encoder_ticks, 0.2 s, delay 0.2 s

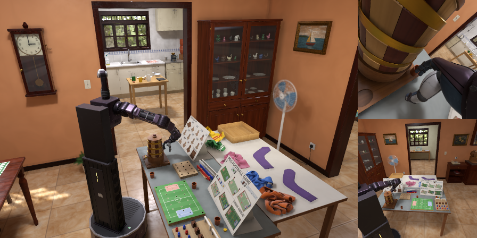R joints 27 78 -70 82 -45 48 76, 316 -374 86, -6 3 -100, 29 96 1, 56, tips 12 5 105, 19 73 106, 5 73 105, -8 34 55, -18 33 50. Torso joints 789. Base. Camera -1286 -1267 1127, 83 40 -38, 43 -90 -2
2360,2937,1246,2979,1537,2594,2910,56,12,5,105,19,73,106,5,73,105,-8,34,55,-18,33,50,789,0,0,2048

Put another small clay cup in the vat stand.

2234,2998,1248,2889,1782,2601,2836,56,13,5,104,19,74,106,5,74,105,-8,34,55,-17,33,51,789,0,0,2048
